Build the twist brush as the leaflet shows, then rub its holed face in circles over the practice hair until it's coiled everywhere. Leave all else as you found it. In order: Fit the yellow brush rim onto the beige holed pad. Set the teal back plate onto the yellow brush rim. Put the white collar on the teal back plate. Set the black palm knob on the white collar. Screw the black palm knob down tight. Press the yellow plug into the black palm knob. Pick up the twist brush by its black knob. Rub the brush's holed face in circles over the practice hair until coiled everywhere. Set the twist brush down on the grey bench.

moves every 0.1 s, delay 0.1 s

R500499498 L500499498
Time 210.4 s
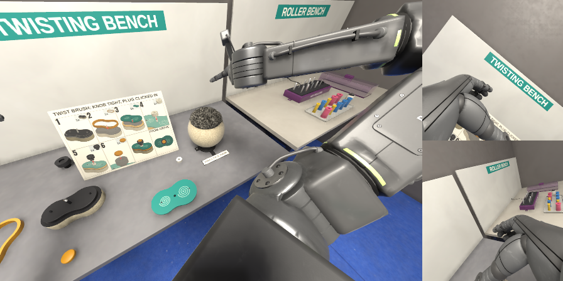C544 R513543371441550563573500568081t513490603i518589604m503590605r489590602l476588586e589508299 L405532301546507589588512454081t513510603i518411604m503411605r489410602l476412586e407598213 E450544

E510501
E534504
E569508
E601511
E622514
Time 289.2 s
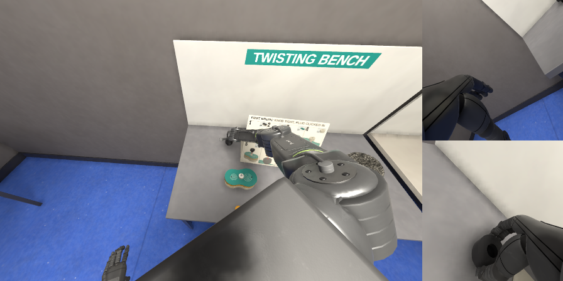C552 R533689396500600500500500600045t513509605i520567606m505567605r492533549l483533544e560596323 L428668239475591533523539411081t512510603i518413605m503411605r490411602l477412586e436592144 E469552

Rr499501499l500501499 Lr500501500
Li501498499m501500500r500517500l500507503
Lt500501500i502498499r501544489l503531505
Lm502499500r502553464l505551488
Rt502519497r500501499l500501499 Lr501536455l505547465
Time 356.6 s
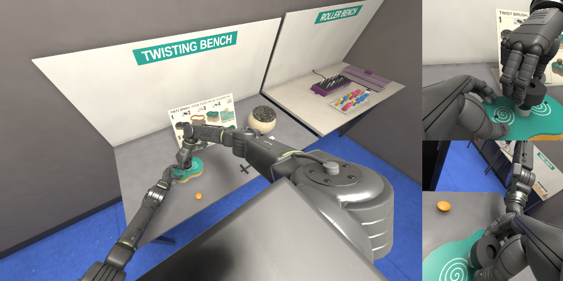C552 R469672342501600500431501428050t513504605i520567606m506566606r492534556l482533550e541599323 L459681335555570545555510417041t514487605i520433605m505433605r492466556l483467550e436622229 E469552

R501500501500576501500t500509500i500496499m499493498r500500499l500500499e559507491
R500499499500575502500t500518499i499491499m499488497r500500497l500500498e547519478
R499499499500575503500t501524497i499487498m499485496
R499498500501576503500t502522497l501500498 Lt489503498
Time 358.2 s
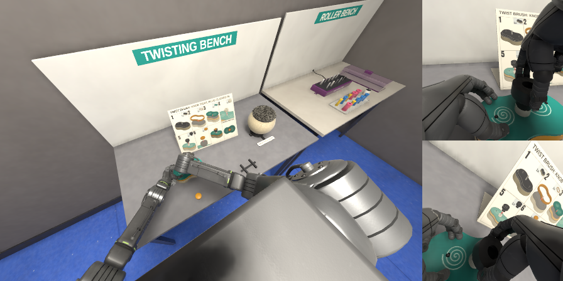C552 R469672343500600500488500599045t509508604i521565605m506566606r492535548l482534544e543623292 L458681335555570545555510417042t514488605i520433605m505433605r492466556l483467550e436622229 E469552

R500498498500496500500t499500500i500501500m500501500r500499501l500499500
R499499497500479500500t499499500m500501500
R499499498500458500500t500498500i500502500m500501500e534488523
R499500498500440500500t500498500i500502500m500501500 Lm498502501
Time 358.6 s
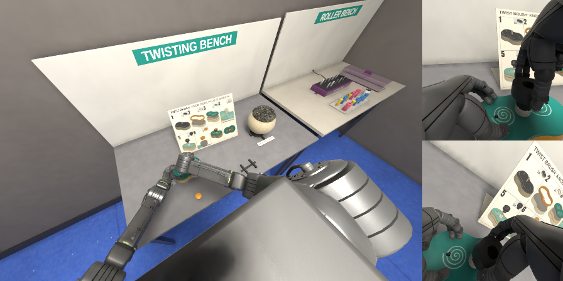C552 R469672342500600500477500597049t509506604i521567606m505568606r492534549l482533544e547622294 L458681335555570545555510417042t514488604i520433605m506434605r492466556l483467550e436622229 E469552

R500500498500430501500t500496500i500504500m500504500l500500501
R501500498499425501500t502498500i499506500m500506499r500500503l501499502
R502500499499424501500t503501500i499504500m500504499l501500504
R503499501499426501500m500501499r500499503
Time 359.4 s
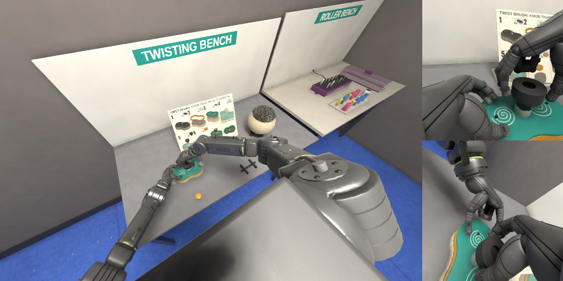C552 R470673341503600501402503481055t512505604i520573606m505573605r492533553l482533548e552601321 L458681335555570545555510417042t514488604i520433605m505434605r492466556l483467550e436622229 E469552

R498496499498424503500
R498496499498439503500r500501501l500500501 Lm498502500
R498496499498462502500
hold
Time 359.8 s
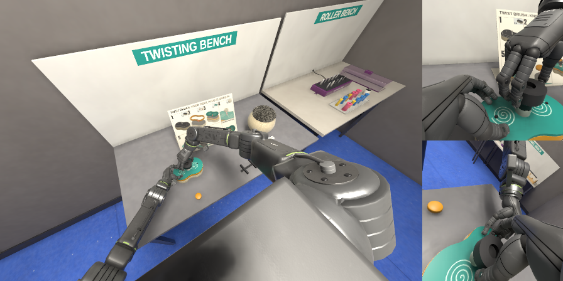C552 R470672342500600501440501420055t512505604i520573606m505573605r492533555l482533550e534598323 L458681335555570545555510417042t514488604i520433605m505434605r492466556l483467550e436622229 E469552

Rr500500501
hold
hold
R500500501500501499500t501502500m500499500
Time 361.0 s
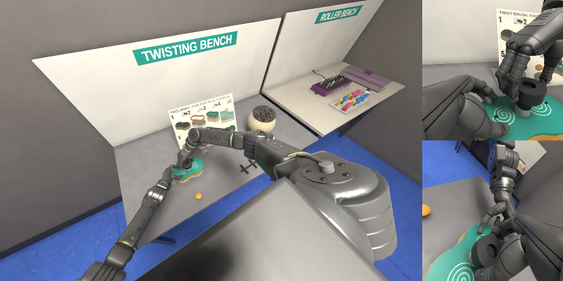C552 R469672342503600501408503460049t512506604i521567606m506568606r492534556l482533550e549600322 L458681335555570545555510417041t514487605i520433605m505433605r492466556l483467550e436622230 E469552

R499499499500575503500t501519498i498491498m499490497r500500497l501500498e540524472 Lt488501498
R498498500501575503500t501523497i498487498m499486497
R498498502502577503500t504522497l501500498
R499497504503579502500t510523496i498488498m499485496r500500498l500500498
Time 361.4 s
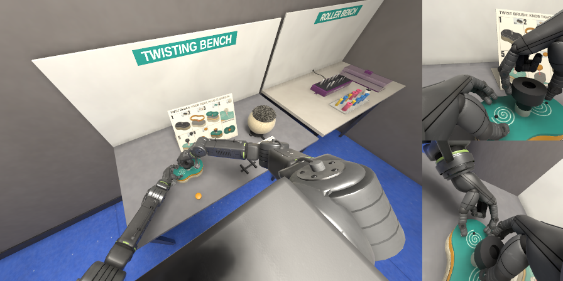C552 R469673341502600498411503546044t504509604i521564605m506567605r492533553l483533548e558609312 L458681335555570545555510417042t514488604i520433605m505433605r492466556l483467550e436622229 E469552

R500497505503580502500t514524496r500500498
R502497505503581501500t517524496i497490498r500500498l500500498
R502498503502579500500
R500498500502560500500t519525496m499489497r500500498l501501498 Lm498504500
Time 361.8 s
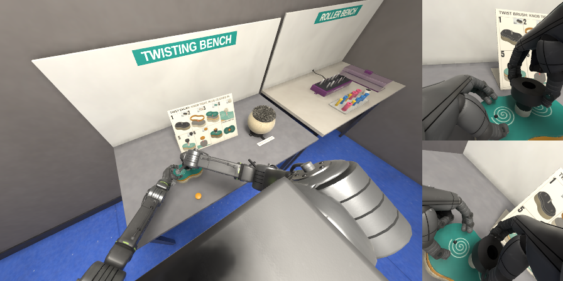C552 R470672343500600499474501597040t502510603i521564605m505562604r492533551l482533546e548621295 L458681335555571545555510417041t513487604i520433605m505433605r492466556l483467550e435622229 E469552

R498498498502537500500t521524496i498489498m500492498r500500498
Rt511521497m500492498r500500498l500501498 Lt490502500m499504500
Lt491503500
Rt512518498r499501499
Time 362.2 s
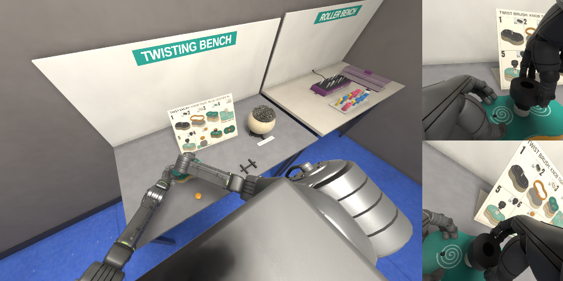C552 R470672343500600500495500600037t500514602i521565605m505561604r492533549l482534544e542623290 L458681335555571544555510417040t512486604i520433605m504434605r492466556l483467550e435622229 E469552

Lm500503500
Rt512514499i498490498m500493498 Lt492503500
R494498498499500500500t505505500i499496499m500497499r501500500
R493498497499496500500t500499500i500501500m500501500r501499500 Lt492504500
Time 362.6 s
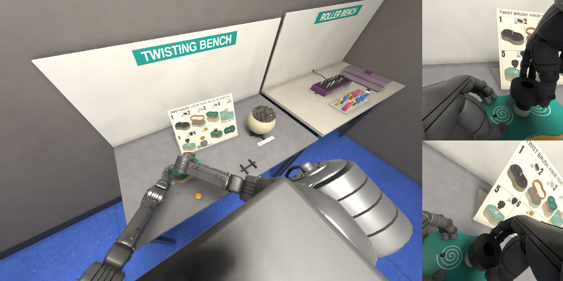C552 R470672343500600501496499600037t499514602i521565605m505562604r492534548l482534544e541623290 L458681335555571544555510417039t512486604i520433605m505434605r492466556l483467550e435622229 E469552

R492498497499477500500t500499500i500501500m500501500e516495513
R493499497499455500500t501498500i500501500m500501500e534489526
R496500498500436500500t502498500i500501500m501500499e547480539 Lt492505500
R499500498500427500500t503495500i500504500m501502499r500500501l500500501e547471548
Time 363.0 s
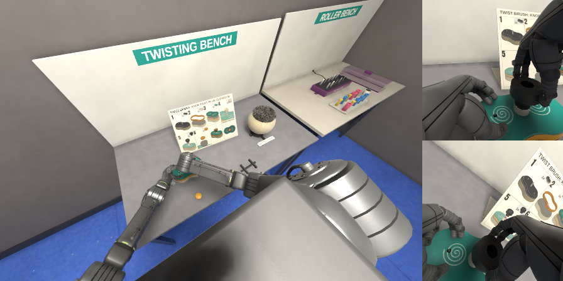C552 R468672342500600500460500592046t499510602i521568605m504568605r492533548l482534543e549621296 L458681335555571544555510417039t513486604i520433605m505435605r492466556l483467550e436622230 E469552

R501500498499424501500t509494502i500507500m502505500r500500502l500500502 Lm499501500
R502500498499426501500t513495502i499504500m502505500r499501504l500499502 Lt492506500
R503499501499445501500t511498502m501505501r499500504l500499505
R503498503500468502500t506501500m500501500
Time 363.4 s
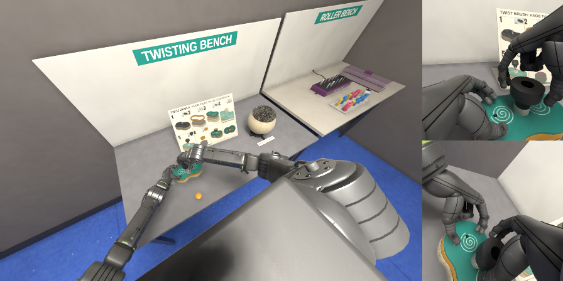C552 R468672341501600500405501533057t511504604i520573605m506574605r492533552l482533547e558609312 L458681335555571544555510417039t513486604i520433605m506435605r492466556l483467550e436622229 E469552

Rt502502500 Lm499500500
R501499502r500500502 Lt492507500
Rl500500501
hold
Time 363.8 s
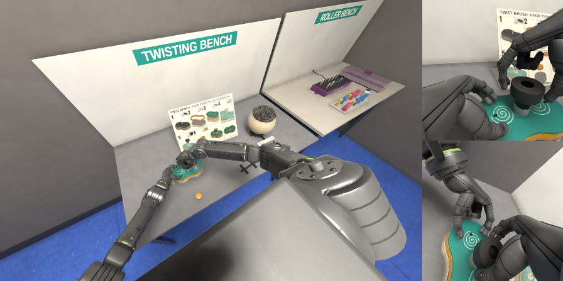C552 R468672342500600500403500526055t512506604i520573605m506573605r492533554l482533549e559607315 L458681335555571544554510417039t513486604i520433605m506435605r492466556l483467550e435622230 E469552

Rt500503500i500497500m500498500r500501501 Lm498499501
R500500501500501500500t500506500i500494500m500495500
R500500501500503500500 Lt491508500
R500500501500504500500t500501500i500495500m500495500
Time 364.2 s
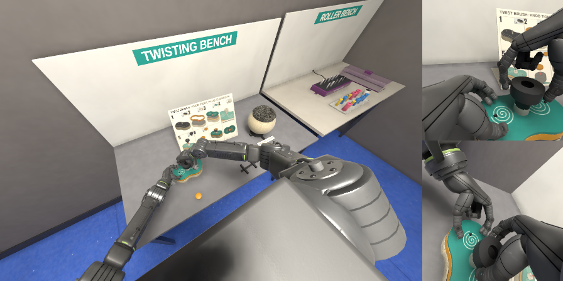C552 R468672342500600500404500528048t512508604i520568605m506569605r492534555l482533550e559607315 L458681335555571544555510417039t513486604i520433605m505435605r492466556l483467550e435622230 E469552

R499500501500507500500i500495500m500495500
R499501500499524499500t500505500i500498500m500499500 Lm499498501
R500501500499545499500t502522497i499492499m499493498r500500498l501500499 Lt491509500
R501500501500564500500t504537491i498486497m499487496l501500498
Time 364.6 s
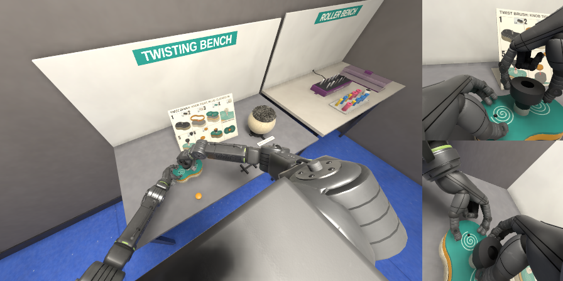C552 R468672342501600499411501545047t510508604i520566605m506568605r492534555l482533550e558610311 L458681335555571544554510417039t513486604i520433605m505435605r492466556l483467550e435622229 E469552

R501499502501572500500t507541488i498483496m499482495r500500498 Lm498497501
R502499504502558500500r500500498l501500498
R502499504502537500500t516540487i497483496m499479494r500500498l500500498 Lt491511500m498498501
Rt520541487m498479494r500500498
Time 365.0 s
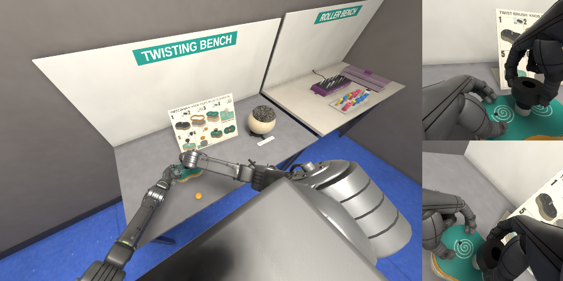C552 R468672342500600499454501589042t500510603i522562605m507568605r492534552l483533547e551620297 L458681335555570545555510417038t514484605i520433605m506432606r492466556l483467550e436622230 E469552

Rt522541487r500500498l500500498 Lt491514499
Rt524542487r500500498 Lm498501500
Lt491515499
Rt524542485r500500498l500501498 Lt491516499m498502500
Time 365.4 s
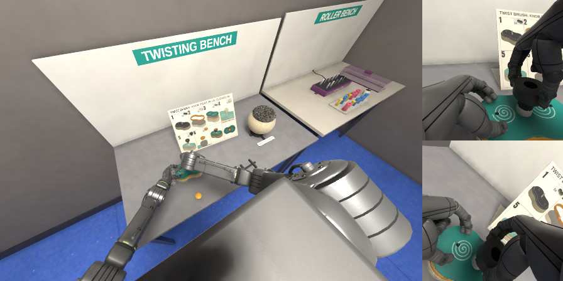C552 R468672342500600500458500591042t503510604i522562605m507567605r492534550l482533545e550621296 L458681335555570545555510417039t514484604i520433605m506432606r492466556l483467550e436622230 E469552

R500499502 Lt491516499
Lt491517499
Rt521543485i496484496r500501499l500501499 Lt491517499m498503500
Lt491518499
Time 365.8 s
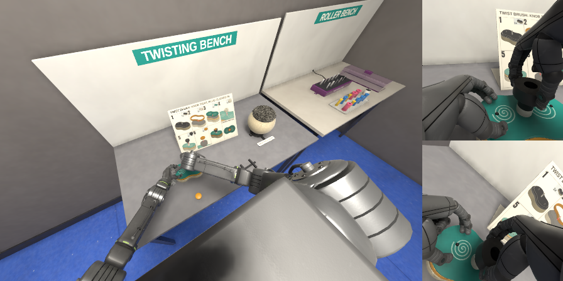C552 R468672342500600500458501591043t508509604i522562605m506567605r492534548l482534544e550621296 L458681335555570545555510417039t513484604i520433605m506432606r492466556l483467550e436622230 E469552

hold
Lm498503500
R503499501500500500500t496515496i499494498m500491497 Lt493513499
R506499499500498500500t491473508i502509502m501508502 Lt497497500i500503500m499500500r500500499l500500499
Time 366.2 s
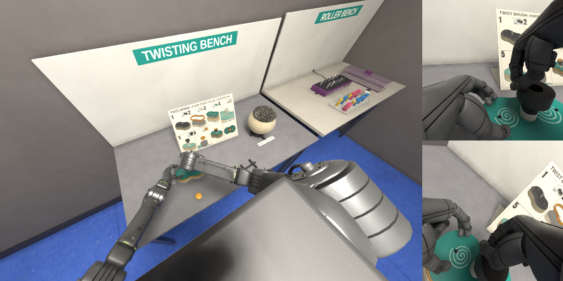C552 R468672342500600500459500591000t527546593i518550602m505555602r492535548l482535543e550621296 L459681335555570545555510417044t515492605i520433605m506437605r492466556l483467550e437622229 E469552

R507500499500487500500t493464512i502513503m501513503 Lt498489499i500505499m500502499r500500497l500500498
R506502498500465499500t492465509i502511502m501512502e527484525 Lt498485498i500506499m499503499
R505504497500444499500t492470507i501506501m500507501e533471541 Ll501500498
R504504498500430499500t492477503i501505500m500504500 Li500501500m498500501r500500498l501500498
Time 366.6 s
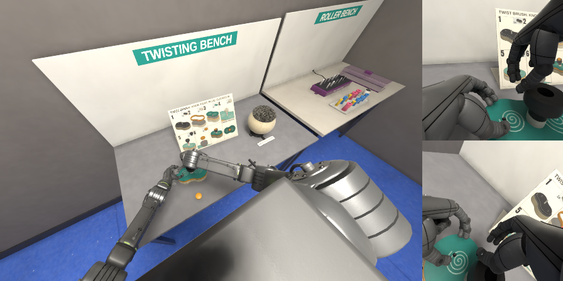C552 R468671342501600500429500570030t526523603i520564605m506569605r492535548l482535543e555617302 L459682335555570545555511417026t516479603i520439605m507441602r492466553l483467548e437622230 E469552

R506504500500436500500t490472501i500508500m500508500r500500502l500499502 Lt497499500i500498500m499497502r500500498
R507502502500457502500t488474499i500508500m500507500r500499504l500499503 Lt495509502i500496501m500495502r500500502l500500502
R506501502500478502500t487480498i499506500m500504500r500499503l500499502 Lt492513502i500495501m500495502r500500502
Rt484487498m500499500r500498503l500499504 Lt491515502m500496501r500501502
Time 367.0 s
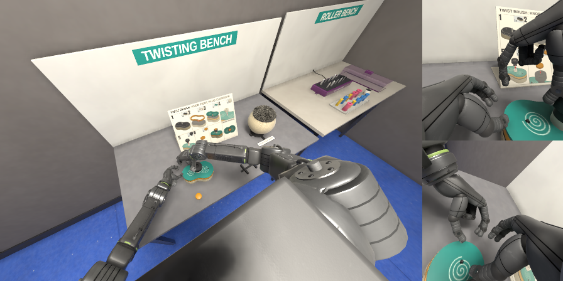C552 R470672341501600500405501532062t516498603i520572605m506575605r492534551l482534546e560607313 L459683334555571544555509417035t515484604i520436605m506436605r492466553l483467549e437622228 E469552

Rt493501500r500499502 Lt496506500r500500502l500500501
R501499499t498507501 Lt499500500l500500501
Rt502510501r500500502 Lt501497500
Rt503507501l501500501
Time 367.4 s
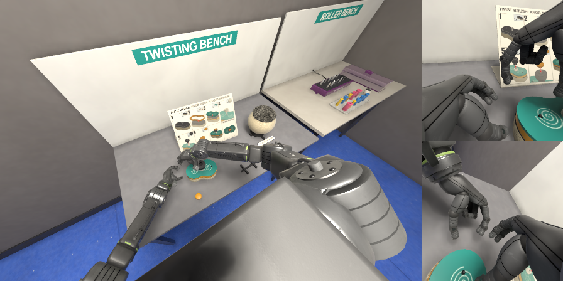C552 R470672342500600500404500529059t509501604i520572605m506573605r492533553l482533549e560606314 L459683334554571544555510417042t512489605i520434606m505434605r492466555l482467550e438623228 E469552

R500497499t503497500i500508500m500507500r500501502
R500492499t502495500
R500485498500499500500t501495500l500500501
R501478498500496500500i500502500
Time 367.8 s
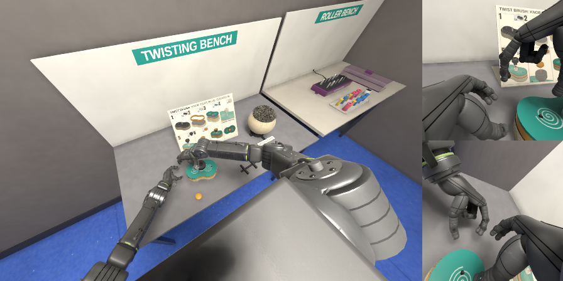C552 R470669341500600500404500529068t512499604i520580605m506580605r492534555l482533550e561606314 L459683334554571544555510417041t513488605i520434606m505434605r492466555l482467550e438622228 E469552

R505475498500490500500 L500496499
R512476498500479500500 L500491499
R520479498500470500500 L502483499500502500500
R527484498500464500500 L506476500500506500500
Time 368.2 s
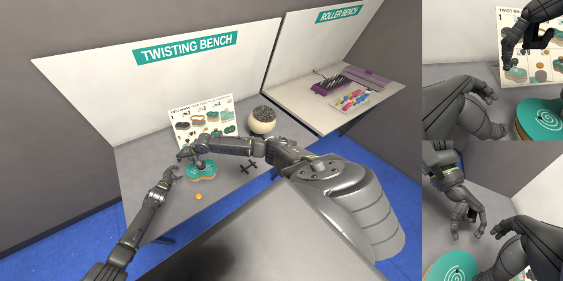C552 R473663341500600500401500512069t512499604i520580605m506580605r492534555l482533550e565600318 L459681334555571544555510417041t513488605i520434606m505434605r492466555l482467550e437622228 E469552

R530488497500462500500 L515473502500511500500
R532492497499461500500 L527475504500517500500
R531496498499460500500 L537482505500521499500
R530503497499460500500 L539493505500522499500
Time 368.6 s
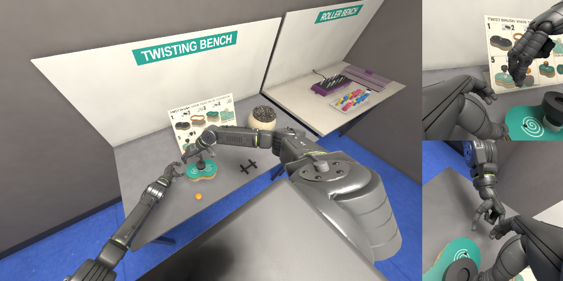C552 R482660341501600500404501472069t512499604i520580605m506580605r492534555l482533550e569594322 L466674335560571536542510410041t513488605i520434606m505434605r492466555l482467550e428618232 E469552

R525506498500465501500 L533500505500519500500
R516505498500477501500 L520503503500513500500
hold
hold
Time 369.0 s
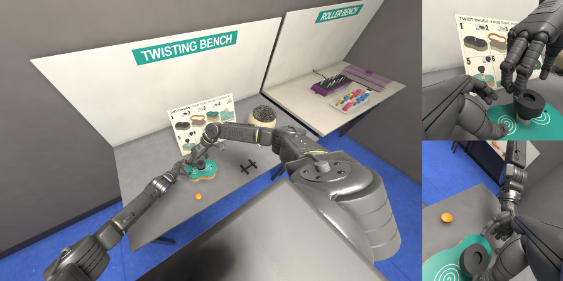C552 R488662340499600500417500444069t512499604i520580605m506580605r492534555l482533550e568594321 L474674336566571525526510404041t513488605i520434606m505434605r492466555l482467550e425612241 E469552

hold
hold
hold
hold
hold
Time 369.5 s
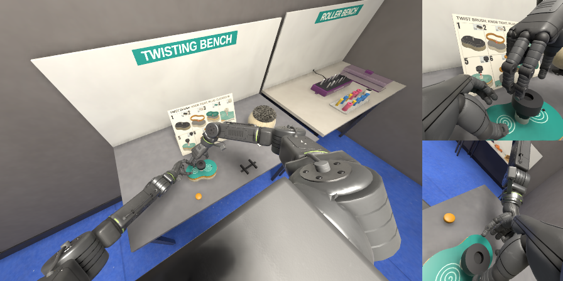C552 R489662340500600500417500444069t512499604i520580605m506580605r492534555l482533550e568594322 L474674336566571525526510404041t513488605i520434606m505434605r492466555l482467550e425611242 E469552

R500499497 L500499498
hold
hold
hold
hold
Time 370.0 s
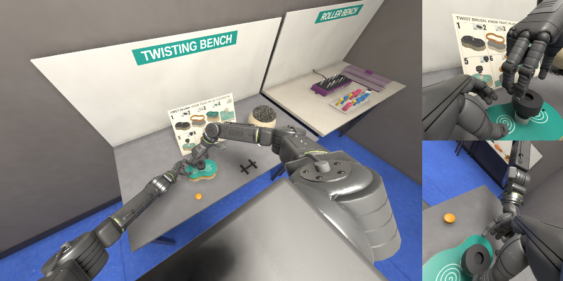C552 R489662340500600500417500444069t512499604i520580605m506580605r492534555l482533550e568594322 L474674336566571525526510404041t513488605i520434606m505434605r492466555l482467550e425611242 E469552

R501511500500499499500 L501505500
R501521500 L502511502
R501526500 L503516502
R500524499 L504516502
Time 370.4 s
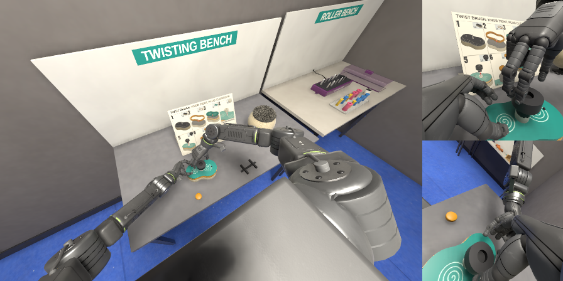C552 R489668340500600500418500443069t512499604i520580605m506580605r492534555l482533550e566596321 L475677337566571525526510404041t513488605i520434606m505434605r492466555l482467550e427611244 E469552

R500517499500500500500 L503515500
R500512498 L502512499
L502509498
L501507498
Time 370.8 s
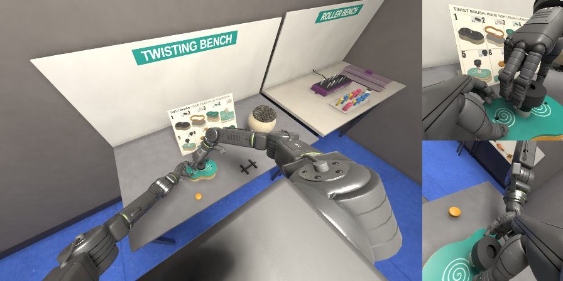C552 R489671340500600500418500443069t512499604i520580605m506580605r492534555l482533550e564598320 L476681337566571525525510404041t514487605i520434606m505434605r492466555l482467550e431611246 E469552

L500507499
L500507499
L500507499t496501500
hold
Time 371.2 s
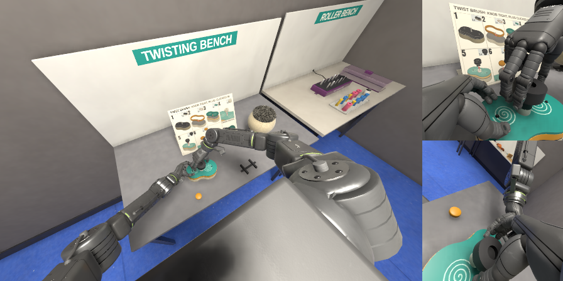C552 R489672341500600500418500443069t512499604i520580605m506580605r492534555l482533550e563599321 L476682338567570525525510404041t516487605i520434606m507433605r492466555l482467550e431611248 E469552

Lt494501500
Lt493501500m498500501
Lt492501499
hold
Lt491501499m497500501
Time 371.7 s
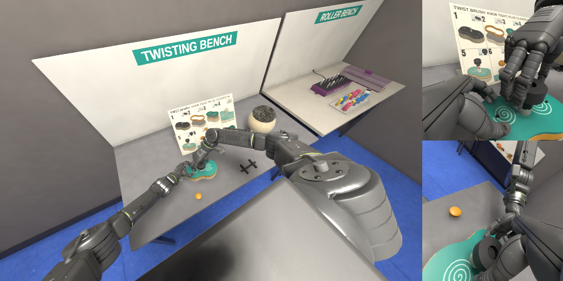C552 R489672341500600500418500443069t512499604i520580605m506580605r492534555l482533550e563599321 L476682339567570525525510404041t516488604i520434606m507434604r492466555l482467550e431611249 E469552

L501506498t490501500
R500500501 Lm497500502
Lt489500500m497500502
Lm497500502
Lt489501499
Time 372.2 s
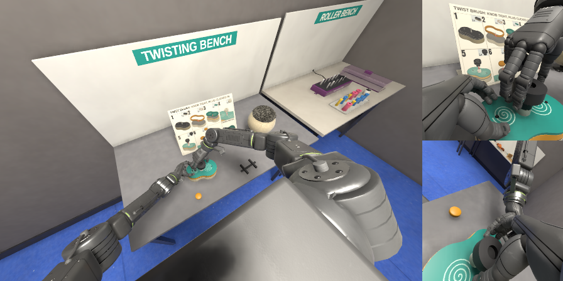C552 R489672341500600500418500443069t512499604i520580605m506580605r492534555l482533550e563599321 L476681339567570526526511404041t515488605i520434606m506434605r492466555l482467550e431611249 E469552

Lt488501499m497500502
Lm497499502
hold
Lt488500499
R499500500500501500500t500507500i500494500m500495500
R499500501500502500500 Lt487500499
R499500500500504500500m500495500
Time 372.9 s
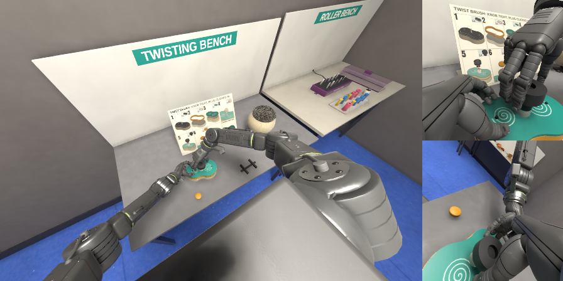C552 R489672341500600500418500443064t512501604i520577605m506578605r492534555l482533550e563599321 L476681339567570526526511404041t514488605i520434606m505434605r492466555l482467550e432611249 E469552

R500500500500505500500t500506500i500495500m500495500 Lt487500498m497498501
R500500500500505500500t500506500i500494500m500495500
R500500500500505500500t500506500m500495500 Lt486500498
R500500501500505500500t501500500i500495500m500495500
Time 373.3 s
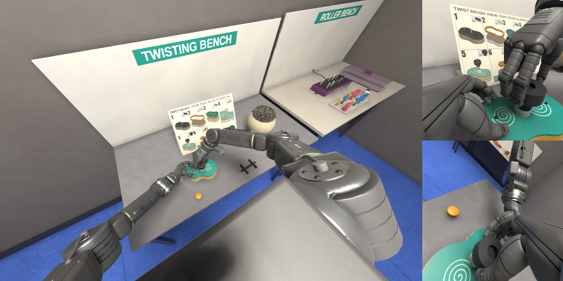C552 R489672341500600500415500447051t512508604i520570605m505572605r492534555l482533550e564599321 L476681339567570526526511404041t514488604i520434606m505434605r492466555l482467550e431611249 E469552

R499500500500505500500i500495500m500495500 Lm498498502
R499500500500517500500i500499500m500498500
R500500501500538499500t501516499i499494500m500495499r500500499l500500499 Lt486500499
R501501501500558499500t502532494i499488498m499489497r500500498l500500498e533501485 Lm499499502
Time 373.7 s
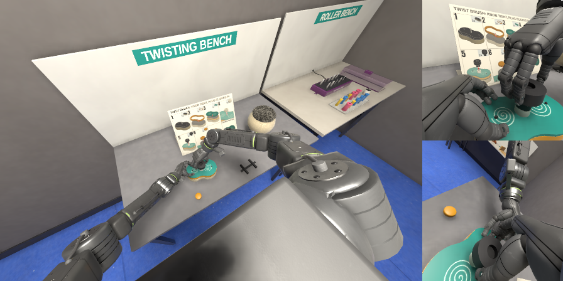C552 R489672342501600500410500457049t512507604i520568605m506569605r492534555l482533550e567599320 L476681339567570526526511404041t513488604i520434606m505434605r492466555l482467550e432611249 E469552

R500500500500569500500t504541488i498481496m499482495r500500497l501500498e532517469
R499499500501562502500t507537489i497480496m499481495l501500498
R498498502501543503500t514538488i496479496m499478494r500500498l501500498 Lt485502498
Rt520538488r500500498l500500498 Lm498501500
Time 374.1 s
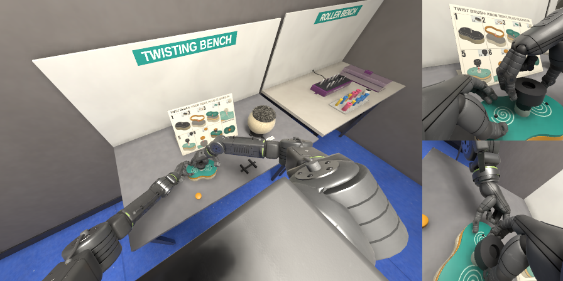C552 R489672341501600499403501525042t498513603i523565605m507569605r492534552l483533548e575603311 L476681339567570525525510404038t512482604i520434606m506430607r492466555l482467550e431611249 E469552

Rt523539487m498478493r500500498l500500498 Lt487507499
Rt524539486m497478493r499500498l500500498 Lt488510500m498504499
Rt524540486i494482495r499500498 Lt488512500m498505499
Rt524540485i494481495r500500498l500500498 Lt488513500m498506499
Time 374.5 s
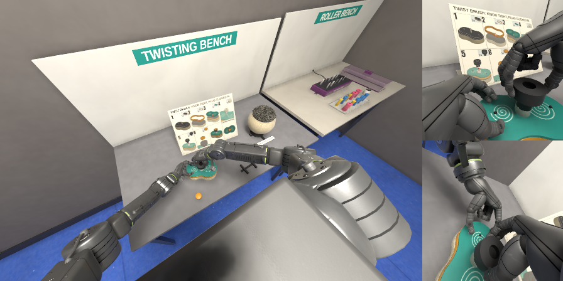C552 R489672341500600499405500532042t502512603i523565605m507568605r492533550l482533545e576604310 L476681339567570525525510404035t511480603i520434606m505430607r492466555l482467550e431611249 E469552

Lt488515500m498506499
Rt523541485m498480494r500501499l500501499 Lt489517499m498506498
Lt489519499
Lt489520499m499505499
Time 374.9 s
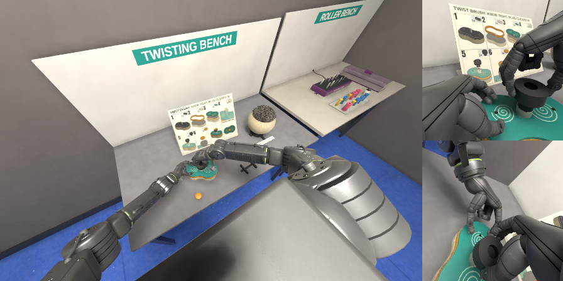C552 R489672341500600499405501531043t508510604i523565605m505567605r492534548l482534544e576604310 L475681339567570525525510404034t511480603i520434606m505434605r492466555l482467550e431611249 E469552

Lt490521500
Ri494480495m499482494r500501499l500501499 Lt490522500
R499499502 Lt490523499
Rt515540488i496481495m499484495 Lt490524499m500501500
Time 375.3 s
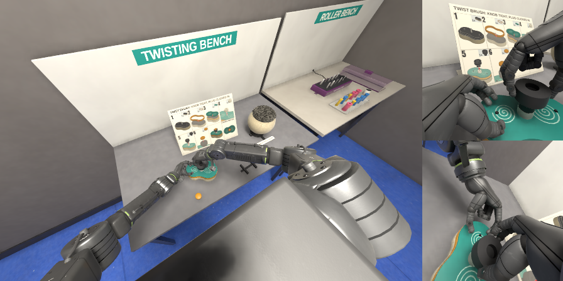C552 R489672341500600499405501531044t510509604i522566605m505566605r492535548l482534543e576604310 L475681339567570525525510404033t512481604i520434606m505436605r492466555l482467550e431611249 E469552

R499499502500503500500t508519498i498491499m500493499 L502509496500501501500t491525498
R499499502500504500500t499500500i501500500m501500500r500499501l500499501 Lt491526498m500499500
R499499502t499499500i500501500m500501500 L503508496
R499499501500502500500t499500500i500502500m500503500 Lt490526498m499498501
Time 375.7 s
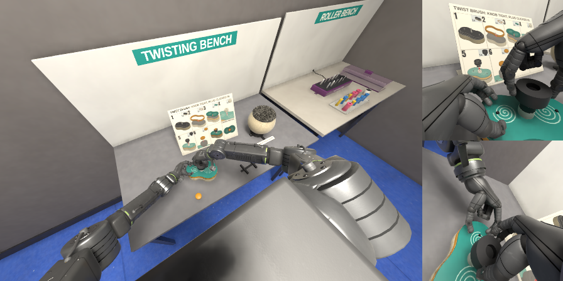C552 R489672341501600499406501533047t511506605i522566606m505566605r492534548l482534543e576604309 L475681339567570525525510404035t513483604i520434606m505437604r492466555l482467550e431610249 E469552

Rt500500499i500503500m500504500 Lt490525497m499497502
R500499499t500499499i500504500m500505500 L503507495t490525497m500496502
R500495499t501496499i499509500m500509500r500500502l501499503 L502503495t489525496m500495502
R500490499t502496500m500509500r500501504 L502498496t490520497m500494502
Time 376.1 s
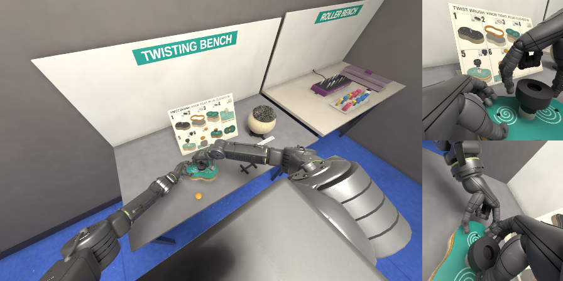C552 R489671342501600499406501534057t511502604i522571606m505572605r492534549l482533544e577604309 L475681339567570524525510404042t514490604i520434606m505437605r492466555l482467550e431610249 E469552

R500482499501498500500m500505500r500500504 L501488495500499502500t490516497m499494502
R500475498502497500500t502501501i499501500m501500500 L499477495501498505500t490508497
R499472487504493500500t501503501m500499500r500500502l500500501 L491465490502498510500t493500498m500501499
R498472473506488500500m500499500l500500501 L480457483503497514500t504489502e475510459
